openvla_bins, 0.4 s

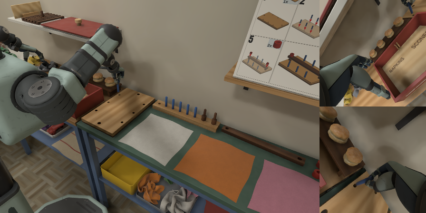R -230 -135 1188, -3 81 59, 32 -55 77, 0, tips 13 32 104, 13 50 105, 6 38 53, -8 36 47. L -658 -226 1135, -2 82 58, -55 48 -69, 81, tips 13 10 103, 18 -89 104, 3 -89 105, -11 -90 102. Base. Camera 694, 2 -81 -58

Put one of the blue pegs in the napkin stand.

130 136 131 135 125 132 0 128 128 128 128 128 128 128 128 128 128 128 128 128 128 128 128 128 128 255 128 128 128 128 128 128 128 128 128 128 128 128 128 128 128
